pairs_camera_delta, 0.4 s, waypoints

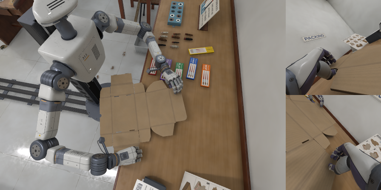R -48 315 798, 26 35 90, 92 -38 -12, 18, tips 15 30 124, 21 63 125, 4 64 125, -12 64 122, -27 66 109. L 193 -22 892, 36 91 19, -21 -12 97, 19, tips 16 -34 122, 21 -67 125, 4 -70 124, -12 -69 122, -28 -71 109. Base. Camera 1676, -3 -42 -90

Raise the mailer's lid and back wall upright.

R: position x=+1 y=+4 z=+10 rotation rx=+0.3 ry=-0.2 rz=-0.1 grip=+10 thumb thumb_x=-2 thumb_y=-11 thumb_z=+2 index index_x=+0 index_y=+0 index_z=+0 middle middle_x=+0 middle_y=+0 middle_z=+0 ring ring_x=+0 ring_y=+0 ring_z=+0 little little_x=+0 little_y=+0 little_z=+0 | L: position x=+38 y=+30 z=-14 rotation rx=+0.5 ry=+2.6 rz=+5.6 grip=-6 thumb thumb_x=-1 thumb_y=-2 thumb_z=+1 index index_x=+0 index_y=+3 index_z=+0 middle middle_x=+0 middle_y=+5 middle_z=-1 ring ring_x=+0 ring_y=+5 ring_z=+0 little little_x=+0 little_y=+5 little_z=+0 | base forward=+0 left=+0 turn_left=+0.0
